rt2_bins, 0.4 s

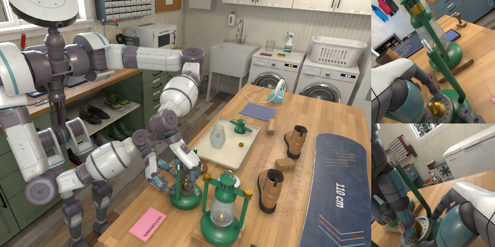R 698 99 54, 81 31 -49, 36 -93 0, 32, tips 27 22 153, 25 95 155, 9 54 91. L 737 119 91, 0 1 -100, -98 -21 0, 2, tips 4 -43 153, 40 -74 154, 9 -55 87. Base. Camera 1193 -442 772, -56 66 -50, 75 66 4

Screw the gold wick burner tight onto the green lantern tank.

0 128 128 128 128 128 128 185 128 128 128 128 128 128 128 128 128 128 128 128 128 128 128 226 133 137 128 123 119 128 128 128 128 128 128 128
